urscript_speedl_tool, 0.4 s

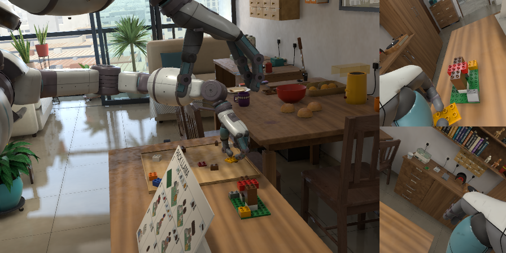R 40 180 828, 0 100 0, 98 0 21, 119, tips 21 -14 152, 30 130 154, 6 130 155. L 119 575 1415, -1 100 -3, -65 1 76, 7, tips 24 -37 134, 27 -74 136, 9 -55 79. Base. Camera 684, -2 30 95, 100 7 0

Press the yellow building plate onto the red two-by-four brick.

speedl(in_tool([0.000, 0.000, 0.000, 0.00, 0.00, 0.00]), a=5) # right
rq_move(0) # right
set_thumb([0.000, 0.000, 0.000]) # right
set_index([0.000, 0.000, 0.000]) # right
set_middle([0.000, 0.000, 0.000]) # right
speedl(in_tool([0.091, -0.158, -0.010, -0.02, 0.03, 0.67]), a=5) # left
rq_move(255) # left
set_thumb([0.002, -0.005, -0.002]) # left
set_index([0.001, 0.005, -0.003]) # left
set_middle([0.000, 0.000, 0.000]) # left
set_base([0.000, 0.000, 0.000])
